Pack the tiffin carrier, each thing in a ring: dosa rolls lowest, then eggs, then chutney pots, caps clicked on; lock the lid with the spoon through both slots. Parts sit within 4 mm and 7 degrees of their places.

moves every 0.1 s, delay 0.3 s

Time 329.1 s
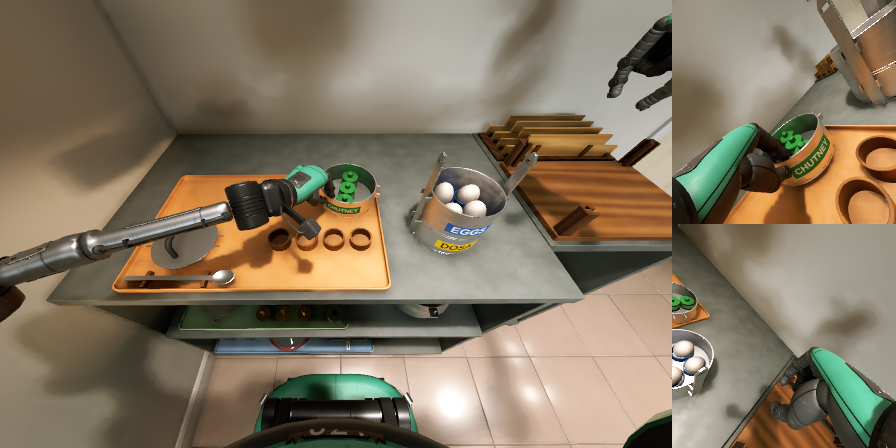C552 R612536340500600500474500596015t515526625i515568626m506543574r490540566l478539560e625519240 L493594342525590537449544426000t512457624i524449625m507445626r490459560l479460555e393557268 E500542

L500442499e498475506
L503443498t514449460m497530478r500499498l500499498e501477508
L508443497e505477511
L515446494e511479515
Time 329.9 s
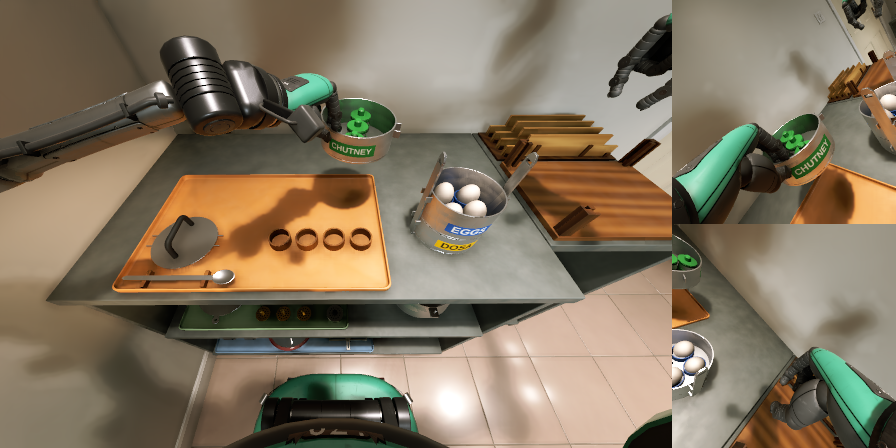C552 R612536340500600500474500596015t515526625i515568626m506543574r490540566l478539560e625519240 L498551340525589537449545426000t512457624i524449625m507445626r490458556l478458551e393538275 E500542

L549478482502498498500e543486525
L551487480e546489523
L552491480t515449460m497531477r499499500e549490520
L551494480502499499500e550489516
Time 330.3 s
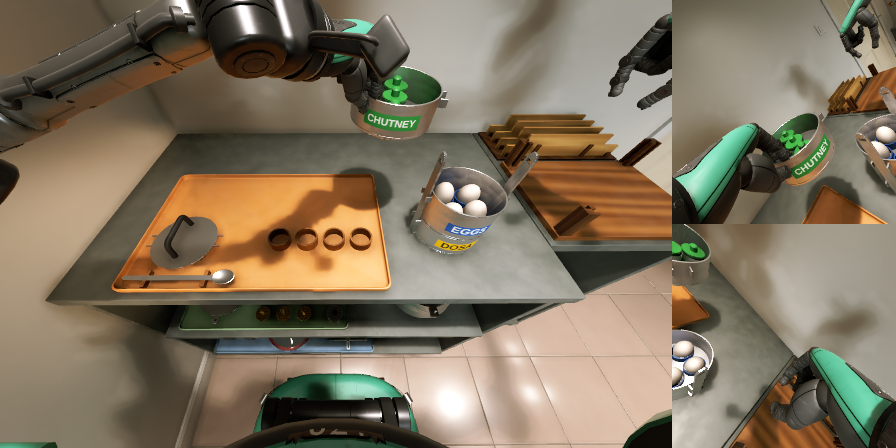C552 R612535340500600500474500596015t515526625i515568626m506543574r490540566l478539560e625518240 L511538335525589538450545426000t512457624i524449625m506445626r490458556l478458551e405531285 E500542

L551494480502498499500
L551495480
L549499481501499498500
L534509487
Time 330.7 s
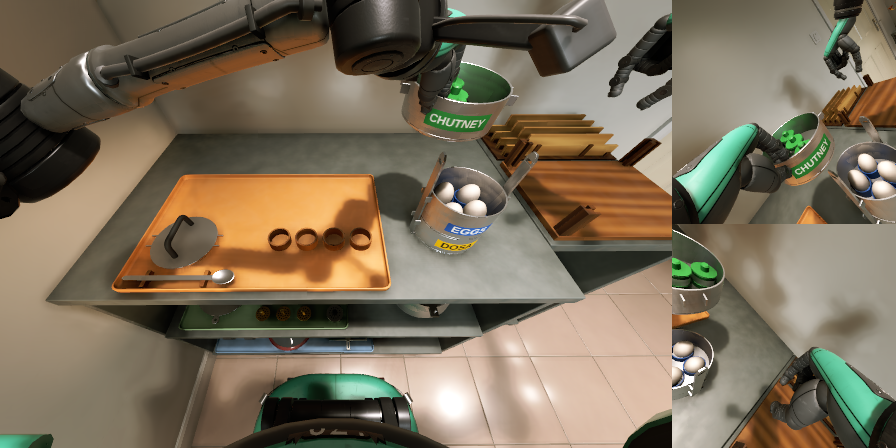C552 R612536340500600500474500596015t515526625i515568626m506543574r490540566l478539560e625519240 L534535327525589539453547425000t513457624i524449625m507445626r490457556l478458551e425526293 E500542

L518516492501499499500
L505513497e505502500
L500505499501500499500
hold
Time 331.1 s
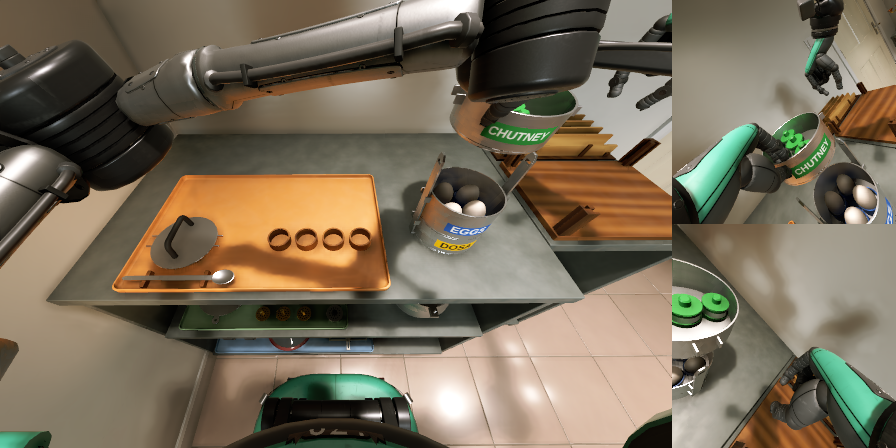C552 R612536340500600500474500596015t515526625i515568626m506543574r490540566l478539560e625519240 L551537321525588540454547425000t512457624i524449625m507445626r490457556l478458551e444524296 E500542

hold
L501504500498493497500t516449460m497531476
L502511499496488495500
L502517493497490496500
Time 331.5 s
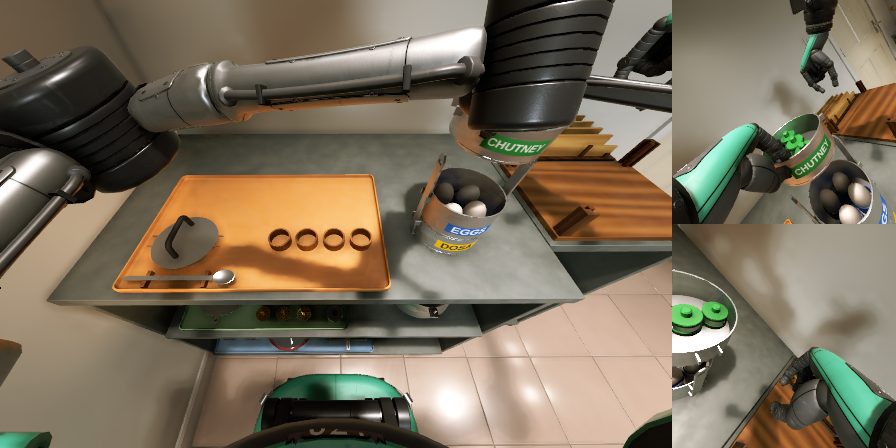C552 R612536340500600500474500596015t515526625i515568626m506543574r490540566l478539560e625519240 L552539321525588540454547425000t513457624i524449625m507445626r490457556l478458551e445525296 E500542

L501520486499495498500
L500522483
L500523485
L499521492e500506500
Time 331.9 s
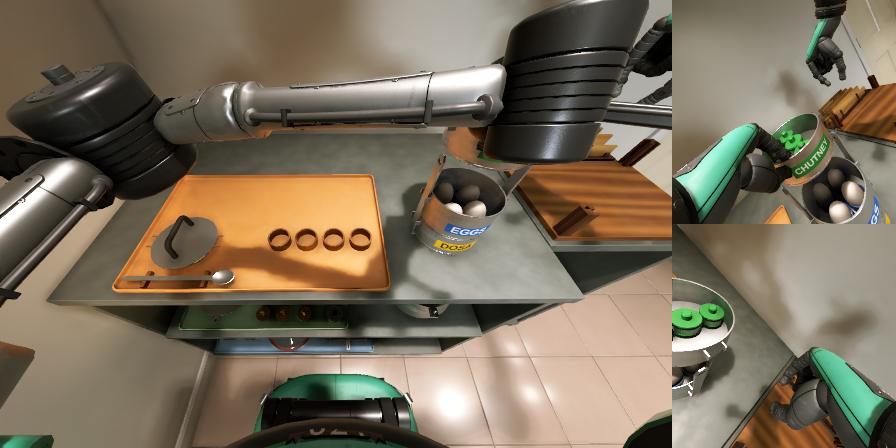C552 R612536340500600500474500596015t515526625i515568626m506543574r490540566l478539560e625519240 L553545319524589539466546418000t513458624i524449625m506445626r490457556l478458551e449527296 E500542

L500520497
L499519500t516449459m497532475
L499519499
L499512499
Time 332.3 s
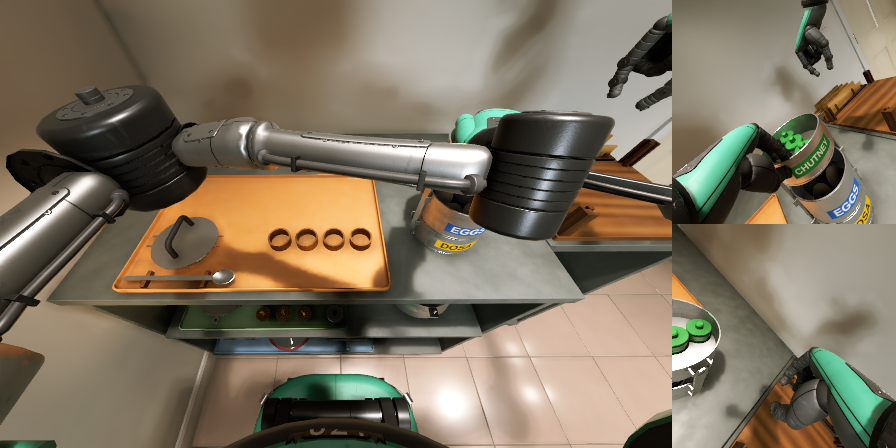C552 R612536340500600500474500596015t515526625i515568626m506543574r490540566l478539560e625519240 L553554314524589539466545417000t513458624i524449625m506445626r490457556l478458551e450531296 E500542

L500504499
hold
hold
L500501500497500501500
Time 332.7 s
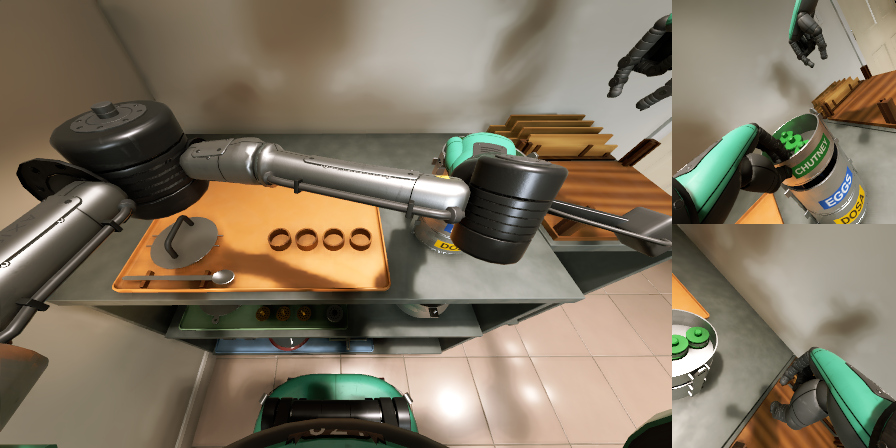C552 R612536340500600500474500596015t515526625i515568626m506543574r490540566l478539560e625519240 L553561314523589539466545417000t513458624i524449625m506445626r490457556l478458551e450535296 E500542

L501504501495500502500
L502505501496500501500
L501504500
L500503500501500499500
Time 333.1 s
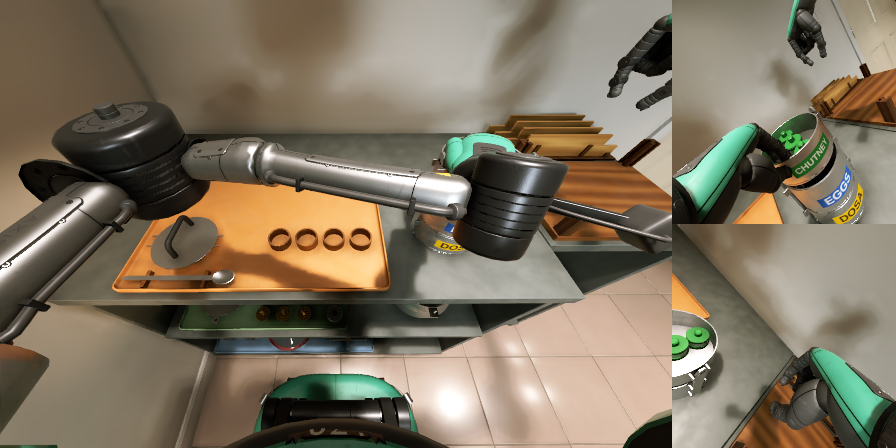C552 R612536340500600500474500596015t515526625i515568626m506543574r490540566l478539560e625519240 L553562314522590537466542416000t513458624i524449625m506445626r490457556l478458551e450535296 E500542

L499502499503500500500
L499502499503500500500t517449460m497532474
L500503498503500500500
L500502499502500499500
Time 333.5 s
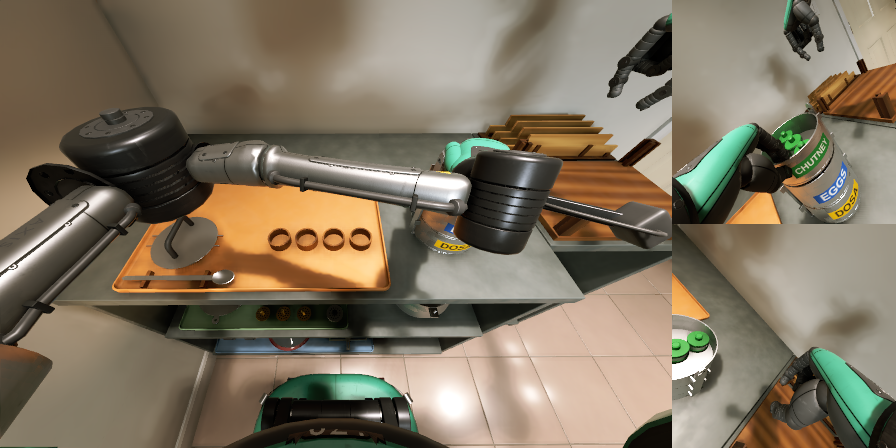C552 R612536340500600500474500596015t515526625i515568626m506543574r490540566l478539560e625519240 L553564315522591535465540415000t513458624i524449625m506445626r490457556l478458551e450536296 E500542

hold
hold
L500501500500500500500t515454468i493523488m498528480
Lt507478491i497510496m499513493
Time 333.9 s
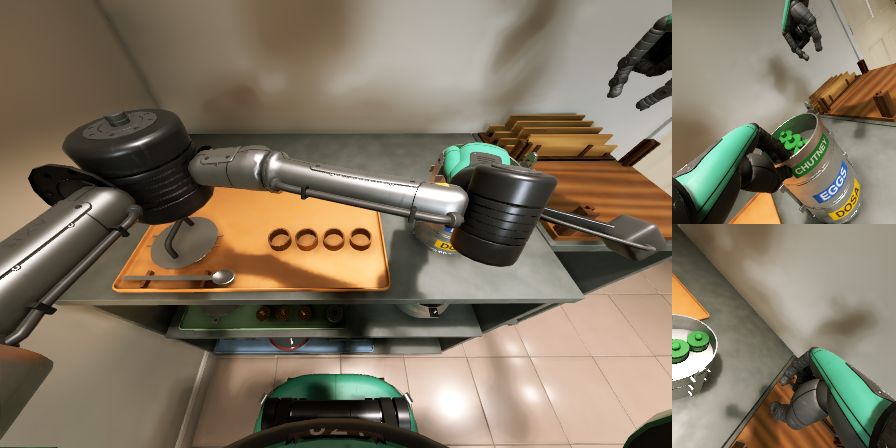C552 R612536340500600500474500596015t515526625i515568626m506543574r490540566l478539560e625519240 L553565314522590537465543416000t514458624i524449625m506445625r490457556l478458551e451536296 E500542

L500500500t500501500i499500500m500501500
Lt500501500i500499500m500499500
Lt500501499i500499499m499499499
Lt501501499i500499499m499498499
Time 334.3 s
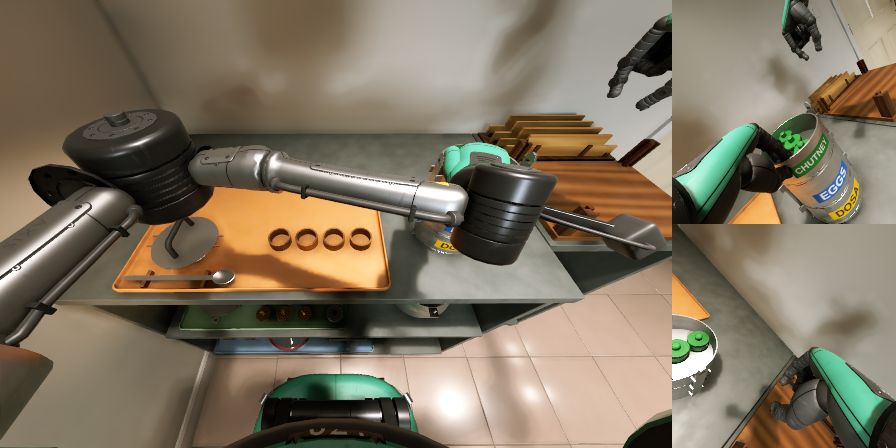C552 R612536340500600500474500596015t515526625i515568626m506543574r490540566l478539560e625519240 L553565314522590537465542416000t514458624i524448626m507445626r490457556l478458551e451537296 E500542

Lt501504499i500496499m500496499
Lt502509500i500491500m500492500r500501502l500501501
Li500493501m500494500r500502506l501502505
Lt501504501m500498500r500501505l500501504
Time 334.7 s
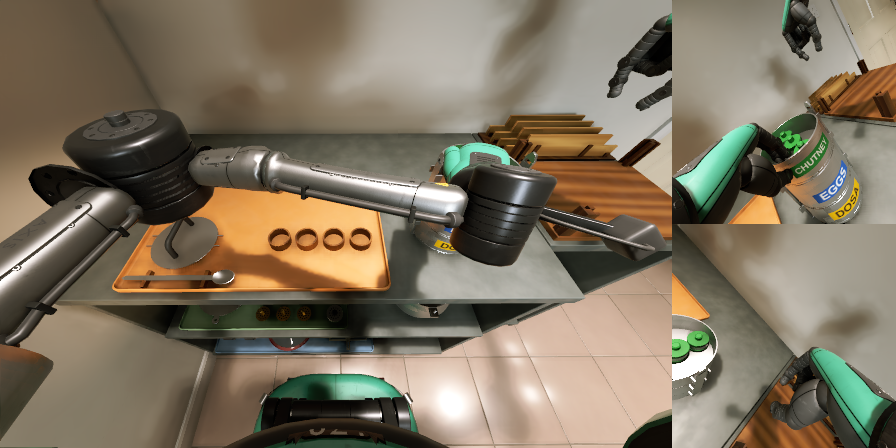C552 R612536340500600500474500596015t515526625i515568626m506543574r490540566l478539560e625519240 L553565314522590537465543416003t513461624i524446625m506442626r490457556l478458551e451537296 E500542

Lm500503500r500501503l500500504
Lr501502503l501501504
Lt500499500r501502504
Lr500501503l501501503
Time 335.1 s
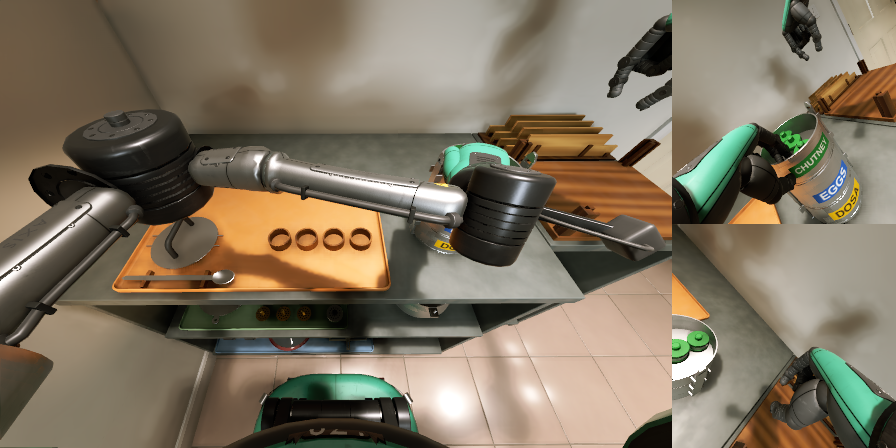C552 R612536340500600500474500596015t515526625i515568626m506543574r490540566l478539560e625519240 L553565314522590537465543416017t515469624i524438626m506436625r490459561l478460555e450537296 E500542

hold
Lr500499501
L500489499r500499501e500492501
L499476499e501486501
L494464500e496483501
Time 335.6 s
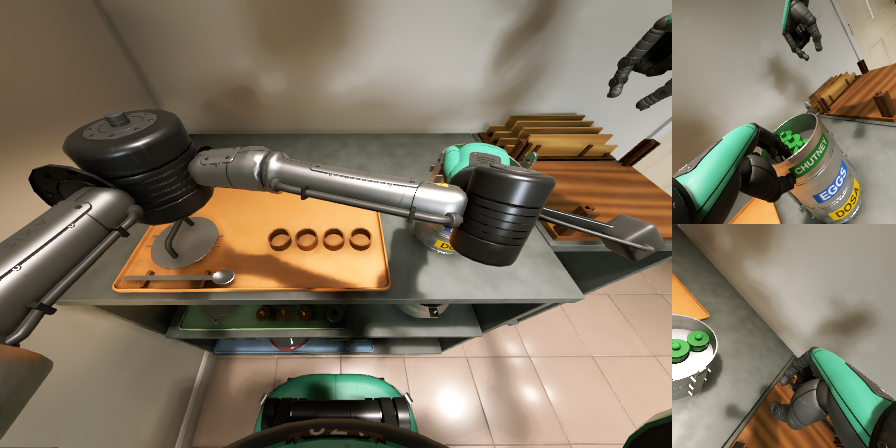C552 R612536340500600500474500596015t515526625i515568626m506543574r490540566l478539560e625519240 L553565314522590537465543416015t515468624i524438626m506439625r490461565l479461559e450537296 E500542

L486461500t500501500i500499499m500498500e489484501
L477471501500504501500t500505500i500495499m500495500e475490501
L470488501499508502500e462499500
L461502503499511502500e446506497
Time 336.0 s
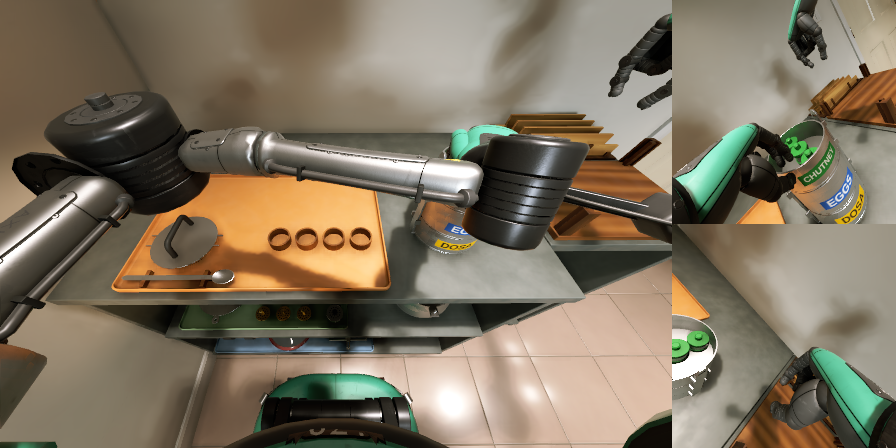C552 R612535340500600500474500596015t515526625i515568626m506543574r490540566l478539560e625518240 L553557314522590537465543417015t515468624i524438626m506439625r490460566l479461560e450532296 E500542

L452510503499512502500e436510491
L446513503499512502500e430512483
L445512502499513502500e429510474
L446512502499513502500e431508467
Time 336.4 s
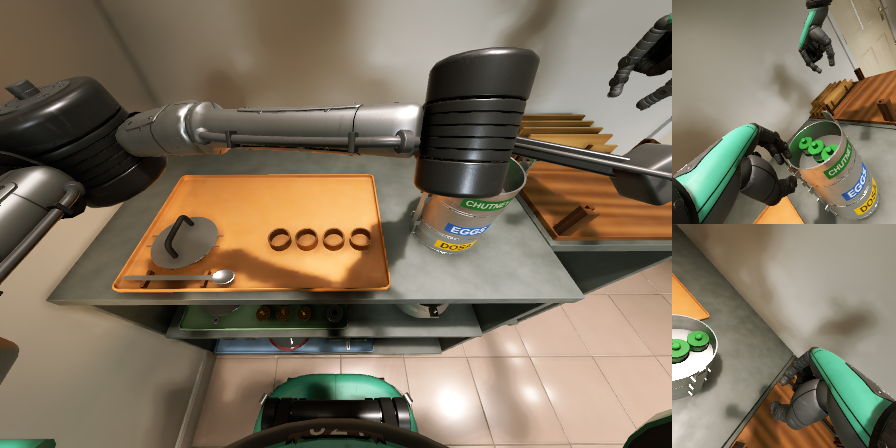C552 R612536340500600500474500596015t515526625i515568626m506543574r490540566l478539560e625519240 L541550315524591534457542420024t515472624i524434625m506434625r490460566l479461560e436530296 E500542

L446512502499513503500e435505460
L446513503499512503500e440502455
L445512503499512503500e446498450
L445513503499512503500e453496447
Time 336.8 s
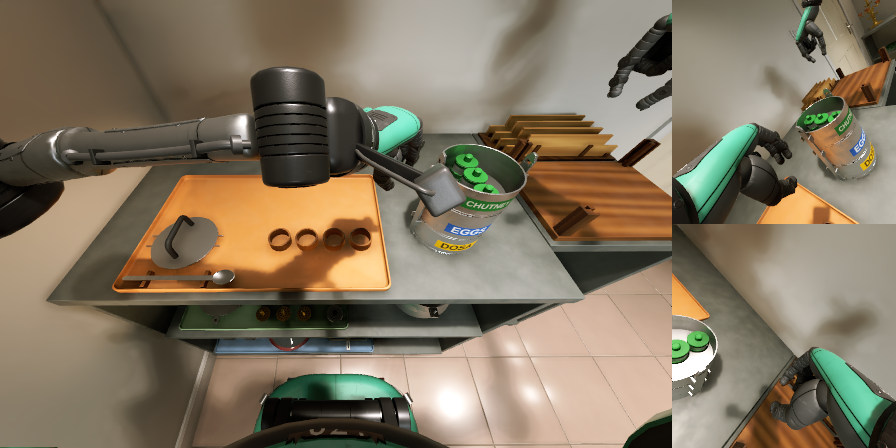C552 R612536340500600500474500596015t515526625i515568626m506543574r490540566l478539560e625519240 L520555315527592529442540429024t515473624i524433625m506434625r490460566l479461560e407535286 E500542

L445512503499513502500
L446513503499513502500
L446513503499512502500
L446512504499512503500
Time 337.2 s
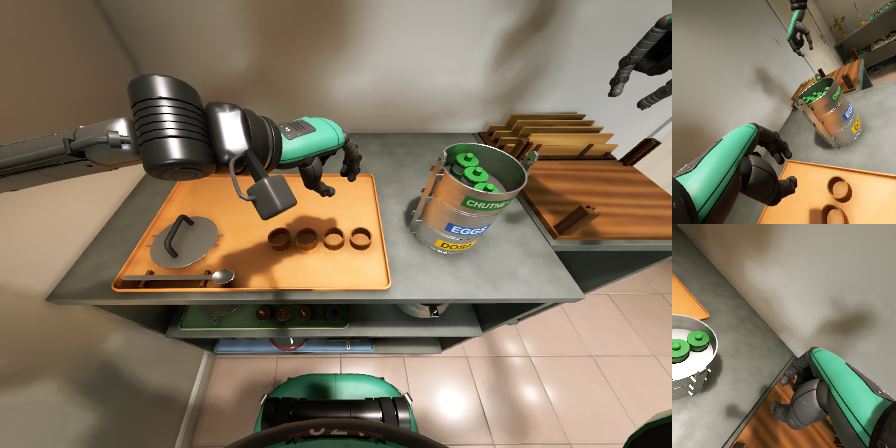C552 R612535340500600500474500596015t515526625i515568626m506543574r490540566l478539560e625518240 L498560316528593524429537440024t515473624i524433625m506434625r490460566l479461560e385534266 E500542

L446512504499513503500
L446513503499514503500
L446513501499514502500
L446512501499513502500
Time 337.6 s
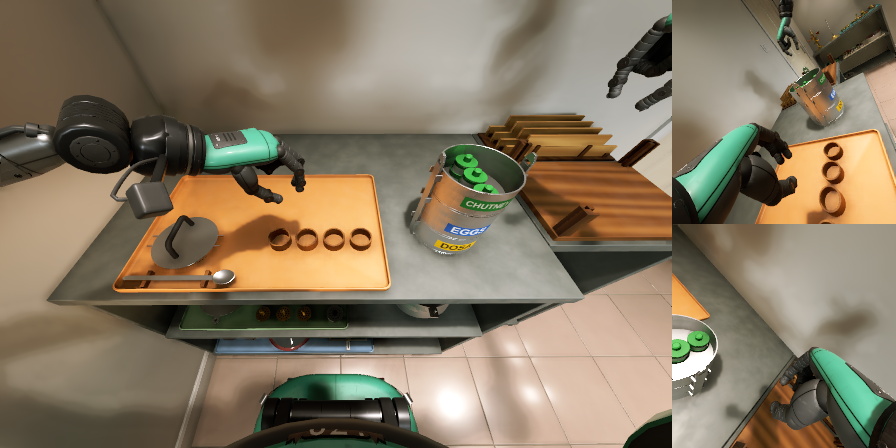C552 R612536340500600500474500596015t515526625i515568626m506543574r490540566l478539560e625519240 L476566317529594518419535452024t515473624i524433625m506434625r490460566l479461560e375533247 E500542

L447512502499513503500
L447512502499513503500
L447513502499513503500
L446513502498513503500
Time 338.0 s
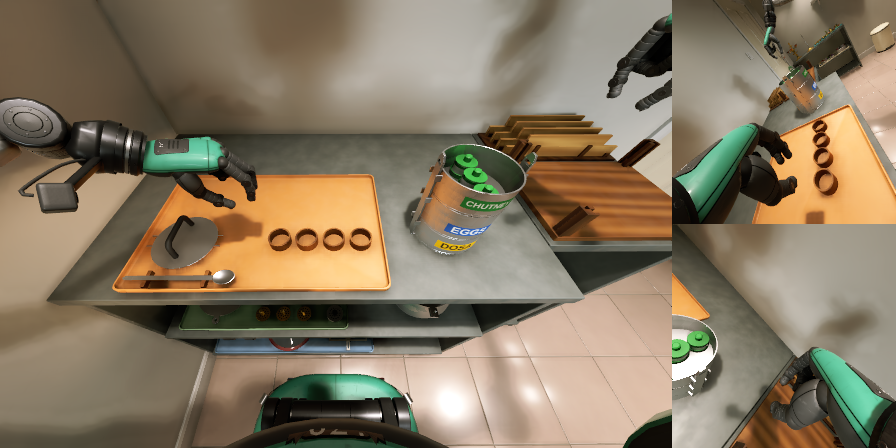C552 R612536340500600500474500596015t515526625i515568626m506543574r490540566l478539560e625519240 L453571318530595512411532467024t515473624i524433625m506434625r490460566l479461560e372533236 E500542

L447513503498514503500
L451512502499513503500
L456511502499512503500
L467513501499509502500
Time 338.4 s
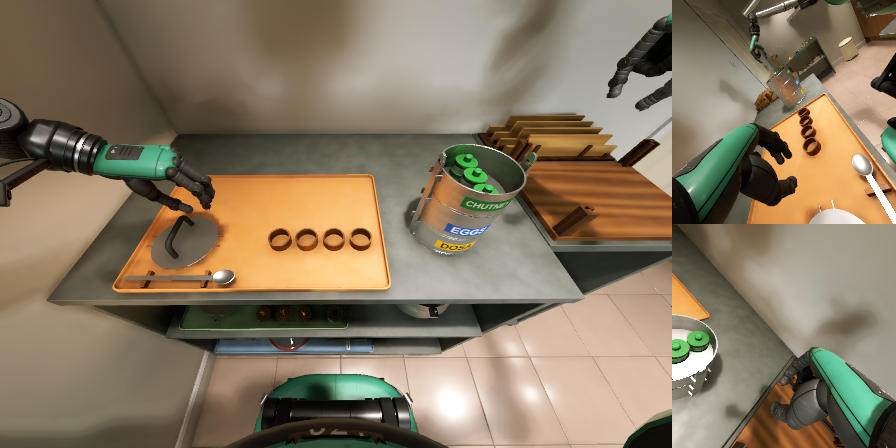C552 R612536340500600500474500596015t515526625i515568626m506543574r490540566l478539560e625519240 L432576319528596506406529483024t515473624i524433625m506434625r490460566l479461560e372533235 E500542

L480517501499505502500
L491514500
L497506500500501501500
hold
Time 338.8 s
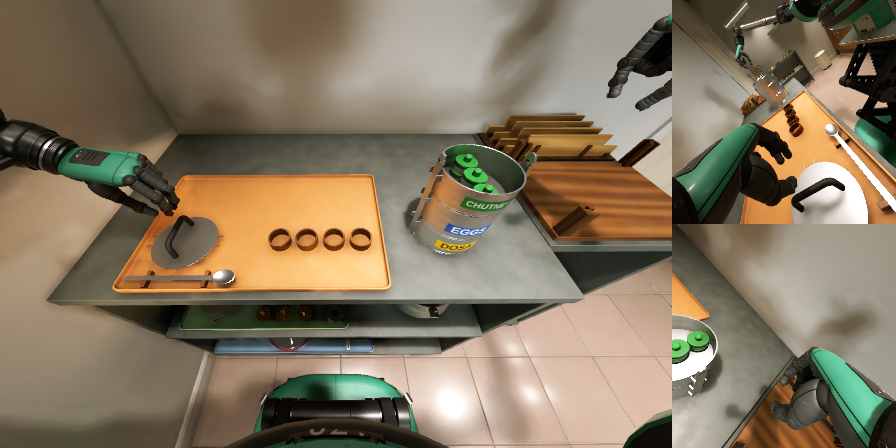C552 R612536340500600500474500596015t515526625i515568626m506543574r490540566l478539560e625519240 L413580319527596501404527498024t515473624i524433625m506434625r490460566l479461560e373535239 E500542

L501500500
hold
hold
L502512501499500500500e501500505
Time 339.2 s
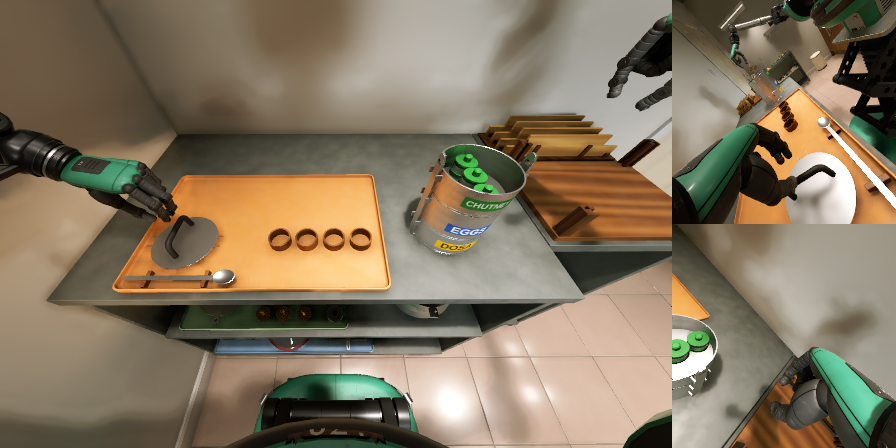C552 R612536340500600500474500596015t515526625i515568626m506543574r490540566l478539560e625519240 L411584319526597501403526500024t515473624i524433625m506434625r490460566l479461560e373536240 E500542

L503523503t500497500i500501500m500503500e502502507
L502528503t500495500i500504500m500505500
L500524501m500505500
L500515499t500496500i500504500m500506499
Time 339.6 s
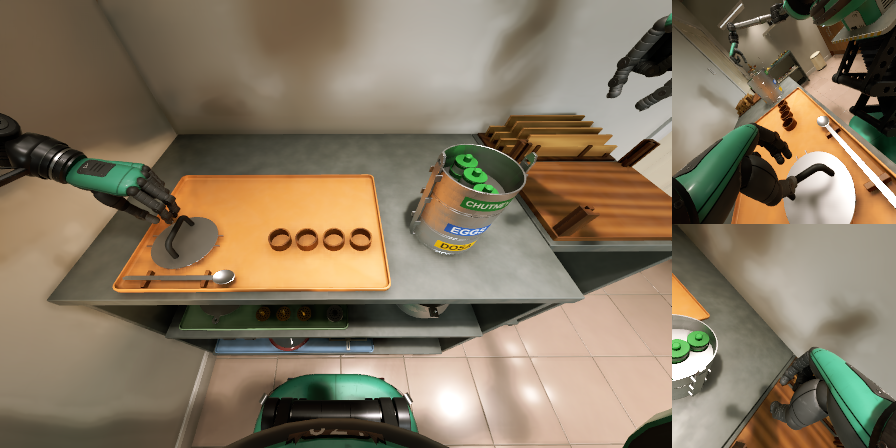C552 R612536340500600500474500596015t515526625i515568626m506543574r490540566l478539560e625519240 L412587320526597500403526500024t515473624i524433625m506434625r490460566l479461560e373536241 E500542

Lt500496500i500504500m500506500
Li500504500m500505500
Lt500496500i500504500m500499500
Lt500501500i500504500
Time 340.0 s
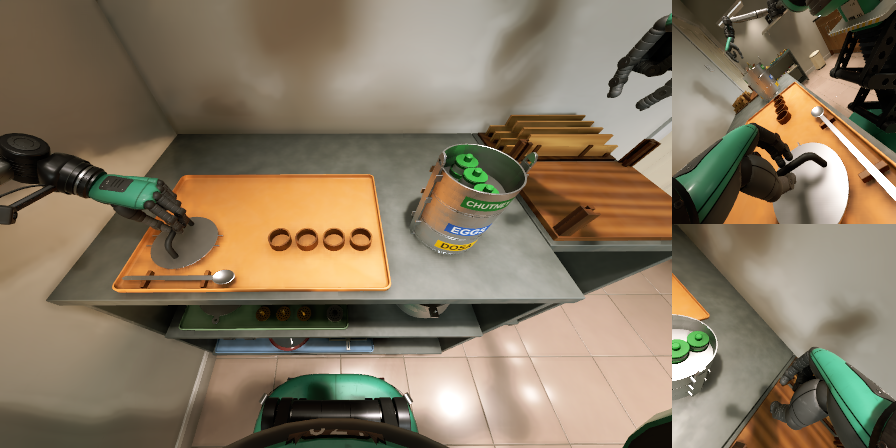C552 R612536340500600500474500596015t515526625i515568626m506543574r490540566l478539560e625519240 L412595320526597500403526499015t515468624i524437625m506440625r490460566l479461560e374537243 E500542

Li500504500
L500500500t500495499i499501500m500504499
Lt501488497i499502499m499507498r500500498l500500498
L500498500t502483495i498504498m499508497r500500497
